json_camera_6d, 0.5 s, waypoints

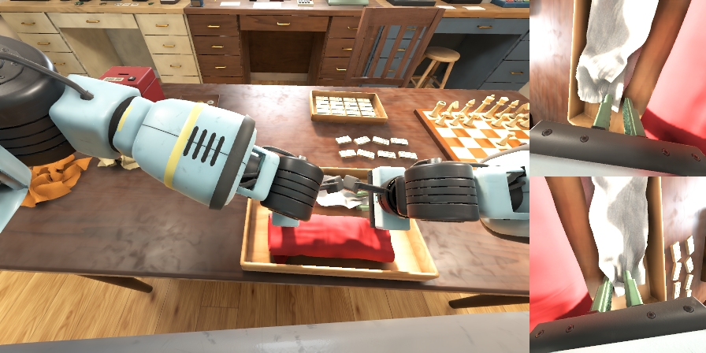R 230 58 464, 1 17 99, 4 -98 17, 19. L 41 52 468, 3 17 99, -4 98 -17, 19. Base. Head -3 52. Camera 425, 0 -62 -79
{"right": {"position": [0.230, 0.058, 0.464], "rotation": [-0.999, -0.036, 0.016, 0.039, -0.985, 0.171], "gripper": 0.019}, "left": {"position": [0.041, 0.052, 0.468], "rotation": [0.999, 0.036, -0.032, -0.041, 0.985, -0.168], "gripper": 0.019}, "base": [0.000, 0.000, 0.000], "head": [-0.052, 0.908]}

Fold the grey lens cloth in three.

{"right": {"position": [0.229, 0.038, 0.433], "rotation": [-0.999, -0.038, 0.018, 0.042, -0.924, 0.381], "gripper": 0.020}, "left": {"position": [0.042, 0.033, 0.438], "rotation": [0.999, 0.040, -0.028, -0.048, 0.924, -0.380], "gripper": 0.020}, "base": [0.000, 0.000, 0.000], "head": [-0.051, 0.908]}
